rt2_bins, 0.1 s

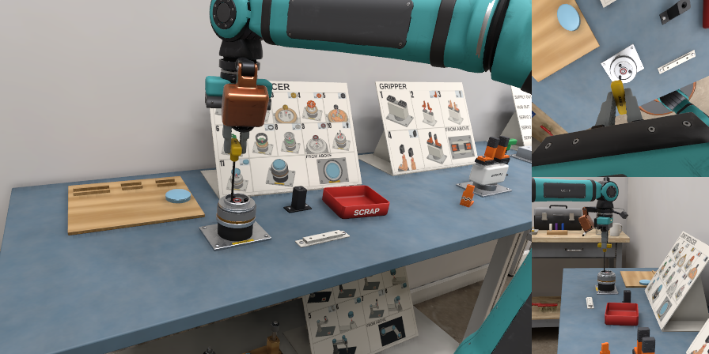R 478 164 1044, 0 0 -100, -36 -93 0, 17. Camera -116 491 1258, 77 -52 -37, -53 -84 8

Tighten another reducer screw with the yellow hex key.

0 128 128 128 128 129 92 235
